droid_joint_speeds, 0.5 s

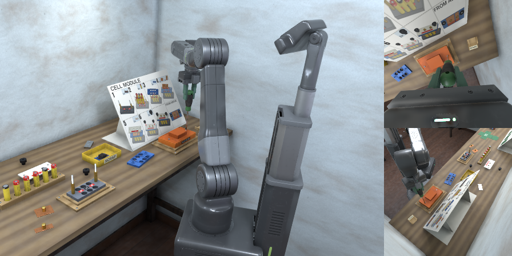R joints 62 30 63 1 87 163, 258 -497 1031, 2 -1 -100, -70 -71 -1, 31. Torso joints 342. Base. Camera 15 1059 1587, 12 -90 -41, -98 -17 8

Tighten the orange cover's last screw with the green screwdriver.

[-0.01, -0.01, -0.04, -0.01, 0.05, -0.73, 0.80, 0.000, 0.000, 0.000, 0.000]
